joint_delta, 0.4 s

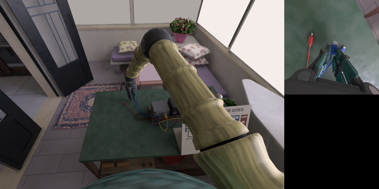R joints 104 -5 7 67 -10 -36 -11, 898 -92 49, 2 0 -100, 45 -90 1, 16. Torso joints 761. Base. Head -12 45. Camera 130 -17 851, 69 -15 -71, -21 -98 0

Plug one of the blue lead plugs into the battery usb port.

R620491470730509798556485 B500500500
